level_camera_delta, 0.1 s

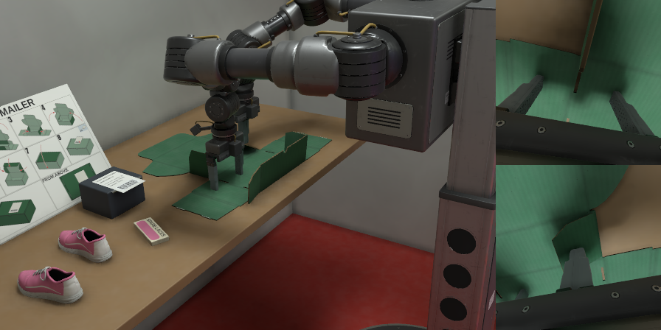R -43 686 1681, 0 100 0, 58 0 81, 0. L -90 715 1479, 0 100 0, 58 0 81, 100. Base. Camera 730, -2 42 91, 100 5 0

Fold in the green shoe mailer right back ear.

R520481532500500499500 L500517499499500500501 B500500500
